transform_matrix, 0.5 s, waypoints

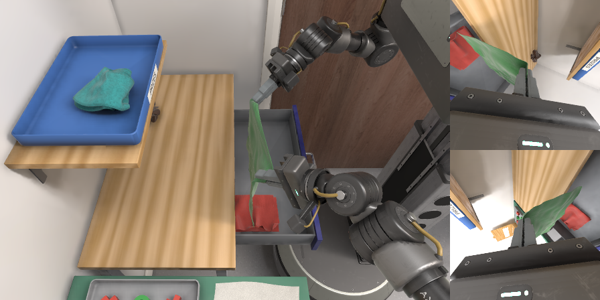R 413 -103 993, 70 48 -53, -44 -29 -85, 2. L 415 153 993, 68 -50 -53, 43 -32 85, 2. Base. Camera 477 516 1557, 3 -61 -79, -100 -2 -2
right matrix: 0.560 -0.441 0.701 0.413 -0.829 -0.294 0.476 -0.103 -0.004 -0.848 -0.530 0.993; gripper: 0.002
left matrix: 0.590 0.428 0.685 0.415 0.807 -0.315 -0.499 0.153 0.002 0.847 -0.531 0.993; gripper: 0.002
base: 0.000 0.000 0.000

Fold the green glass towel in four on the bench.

right matrix: 0.563 -0.442 0.699 0.415 -0.827 -0.296 0.479 -0.108 -0.005 -0.847 -0.532 0.988; gripper: 0.000
left matrix: 0.590 0.428 0.685 0.416 0.808 -0.313 -0.500 0.150 0.000 0.848 -0.530 0.988; gripper: 0.001
